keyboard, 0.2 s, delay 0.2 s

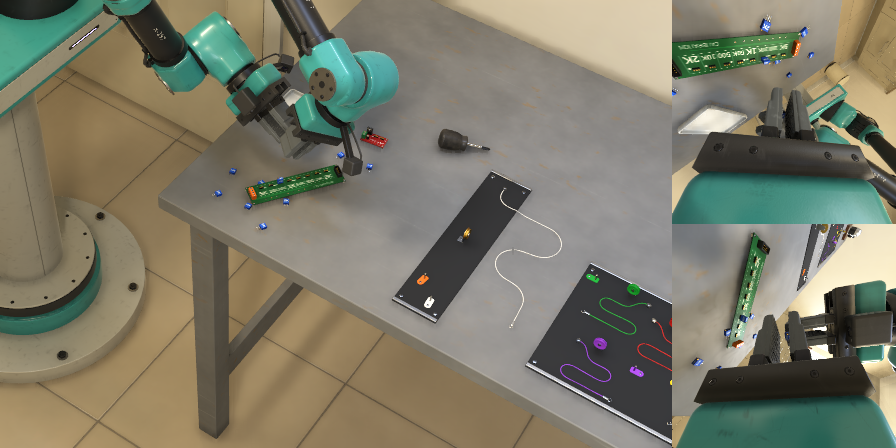R 8 1321 1350, 67 47 -57, 57 -82 -1, 15. L 20 1317 1308, -57 82 1, -77 -53 -35, 8. Camera 1416, 5 75 65, 100 -7 0

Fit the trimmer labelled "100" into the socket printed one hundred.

R> x15 L> x3
